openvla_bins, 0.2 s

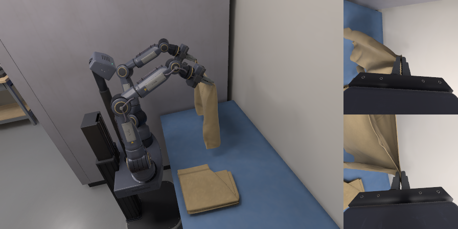R 205 -168 1035, 88 28 38, 44 -78 -45, 4. L 147 -366 1317, 88 29 38, 44 -78 -45, 3. Base. Camera 1049, -14 -80 -58

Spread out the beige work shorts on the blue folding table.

128 128 128 128 128 128 14 128 128 128 128 128 128 11 128 128 128
